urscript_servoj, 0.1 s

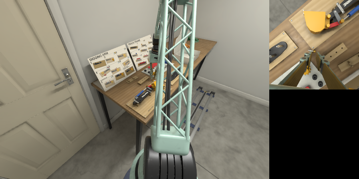R joints 55 39 103 0 38 -9, 467 -628 50, 0 0 -100, 72 69 0, 20. Torso joints 72. Base. Head -49 42. Camera 35 147 659, 49 -56 -67, -75 -66 0
servoj([0.9621, 0.6727, 1.8038, -0.0018, 0.6668, -0.1571])
rq_move(225)
set_torso([0.072])
set_base([0.000, 0.000, 0.0000])
set_head([-0.8555, 0.7329])

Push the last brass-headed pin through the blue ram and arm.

servoj([0.9620, 0.6879, 1.8114, -0.0021, 0.6418, -0.1568])
